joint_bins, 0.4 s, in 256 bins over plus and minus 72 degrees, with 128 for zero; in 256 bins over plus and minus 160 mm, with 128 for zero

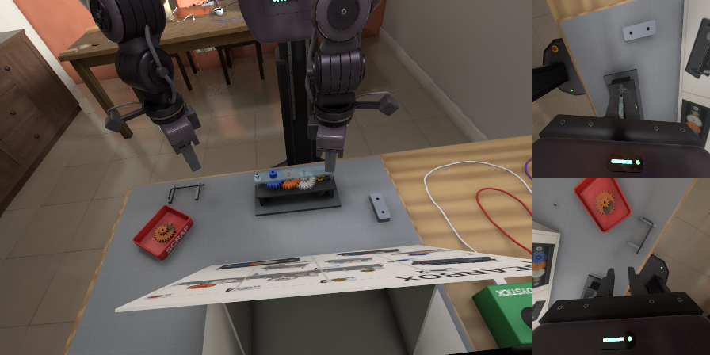R joints 124 51 -132 114 -69 13 -156, 440 -255 151, 0 0 -100, -83 -56 0, 24. L joints 117 11 -129 104 -51 18 -102, 442 41 112, 0 0 -100, 98 -22 0, 7. Torso joints 730. Base. Camera 831 -26 523, -66 -13 -74, -4 99 -14

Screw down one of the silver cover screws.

128 128 128 128 128 128 128 55 133 124 122 129 135 132 47 0 127 128 128 128
